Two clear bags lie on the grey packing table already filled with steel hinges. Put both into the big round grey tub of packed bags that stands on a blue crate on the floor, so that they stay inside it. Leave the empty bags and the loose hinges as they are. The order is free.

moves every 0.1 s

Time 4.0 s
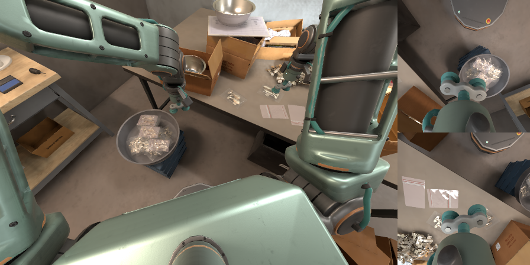C561 R586602360500600501404500472040e545504312 L481607335500600499404500471040e439511286

hold
R505499506500497500500 L492500496
R512498516500493500500 L480500491
R519496527500489500500 L467500486
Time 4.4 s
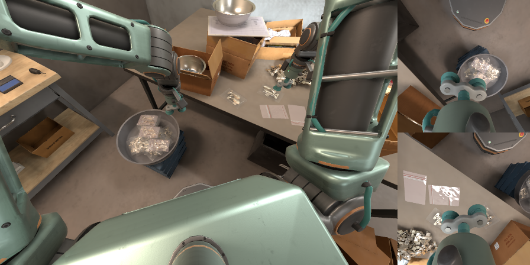C561 R588602363500600501405500467040e547505314 L477607333500600500404500471040e436510285

R525495535500486500500 L458500482
R528495539500484500500 L453499480
R530495541500483500500 L451500478
R531494543500483500500 L451500478
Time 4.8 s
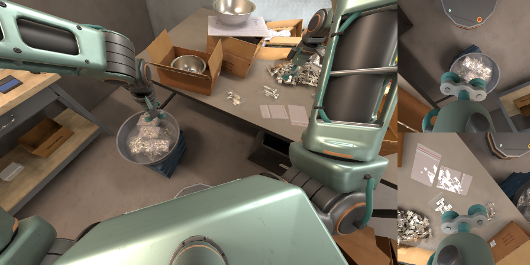C561 R601599381500600499417500445040e560512322 L456607323500600500404500471040e421506277

R532494543501482500500 L451500478
R531495543501482500500 L456499481
R530495543501482500500 L464499484
R528496541501484500500 L476500489
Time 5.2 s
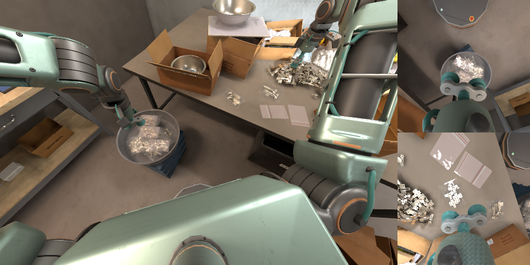C561 R613597399500600499433500425040e580525330 L439607316501600500404501471040e408503268

R526497536501485500500
R522497530501490500500
R518497525501495500500
R512497516
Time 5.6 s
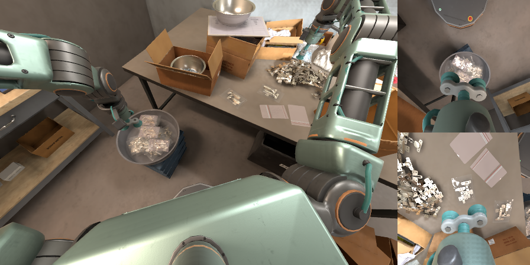C561 R621596410500600500443500418040e595545334 L438607315500600499404500471040e406503266

hold
L499500499
R499499500
hold
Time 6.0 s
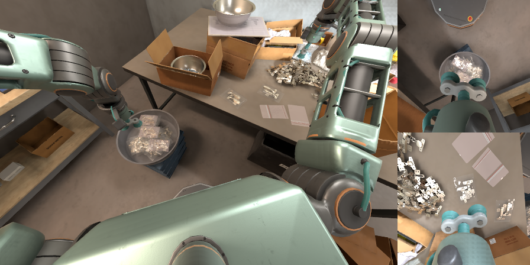C561 R622595412500600500443500418040e596548335 L438607315500600499404500471040e407503266

hold
R500502500 L500501500e497503501
R499505500e501508500 L500505500e497507501
R499510500e501513500 L499511500e499512500
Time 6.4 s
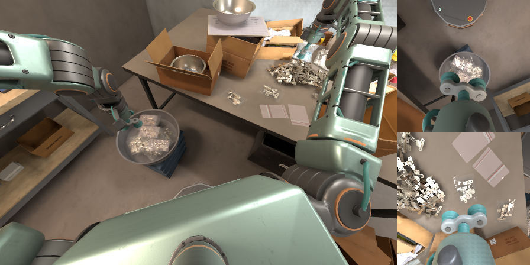C561 R622596412501600500443501418040e596548335 L438607315500600499404500471040e406503267

R500516500e500518500 L499516500e500516499
R500521500e500520500 L500520500e500520500
R500525500e500522500 L500525500e500523502
R500527500e500523500 L500528500e500525504
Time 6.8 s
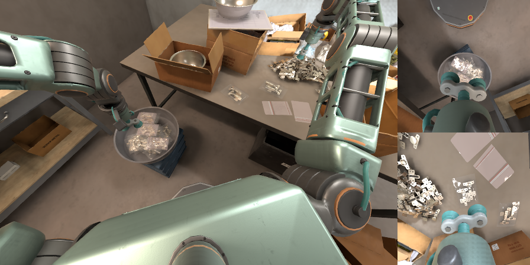C561 R622597412500600500443500418040e596549335 L438608315500600499404500471040e406504267

R500524500e500522500 L500525500e500523502
R500522500e500521500 L500521500e500521500
R500520500e500521500 L500520500e500521500
R500520499e500521500 L500520499e500521499
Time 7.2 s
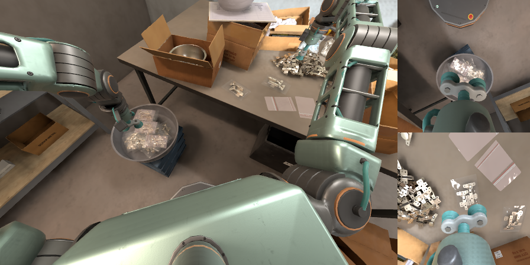C561 R622597412500600500443500418040e596548335 L438609315500600499404500471040e406503268

R499520500e500521500 L500521500e500521499
R500521500e500521500 L500522500e500522500
R500521500e500522500 L500521500e500522500
R500521500e500522500 L500521500e500521499
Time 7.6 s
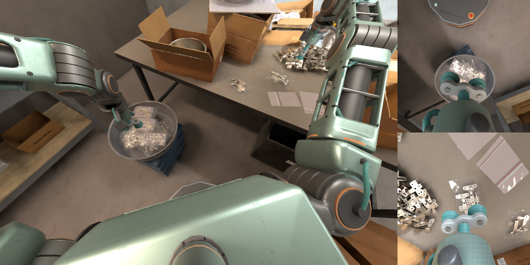C561 R622597412500600500443500418040e596548335 L438609315500600499404500471040e406503267

R500522500e500522500 L500521500e500521500
R500520500e500521500 L499520500e500521500
R500520500e500520500 L500520500e500521499
R500521499e500521500 L500522500e500522500
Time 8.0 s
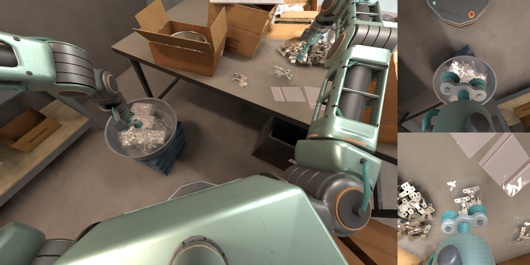C561 R622597412500600500443500418040e596548335 L438609315500600499404500471040e406503267

R499522499e500522500 L500523499e500522500
R500522500e500522500 L500522499e500522500
R500521500e500522500 L500521500e500521499
R500521500e500522500 L500521500e500522500
